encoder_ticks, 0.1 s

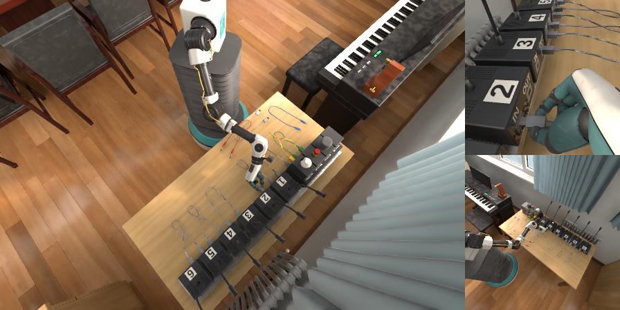R joints 22 34 63 -21 -70 139, 477 -667 53, 56 -40 -73, -59 -81 -1, 5, tips 13 32 125, 16 58 126, 6 45 62, -10 43 56, -22 42 51. Torso joints 325. Base. Camera 412 -939 1199, -10 33 -94, 96 28 0
2295,2435,2763,1805,1246,3627,5,13,32,125,16,58,126,6,45,62,-10,43,56,-22,42,51,325,0,0,2048

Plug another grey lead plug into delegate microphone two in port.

2334,2423,2724,1801,1232,3642,0,18,61,113,21,29,112,6,45,63,-11,43,56,-22,41,51,325,0,0,2048
